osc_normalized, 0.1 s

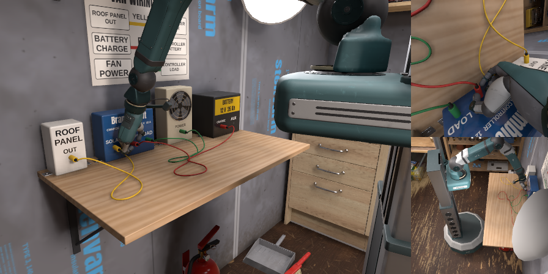R 650 -76 42, 36 -62 -70, 16 78 -61, 11, tips 17 29 107, 18 66 108, 7 43 74. Base. Camera 31 614 322, 45 -85 -27, -89 -46 1

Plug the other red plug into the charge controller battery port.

[-0.004, 0.001, -0.005, -0.006, -0.033, 0.008, 0.74, 0.000, 0.000, 0.000, 0.000, 0.000, 0.000, 0.000, 0.000, 0.000, 0.000, 0.000, 0.000]
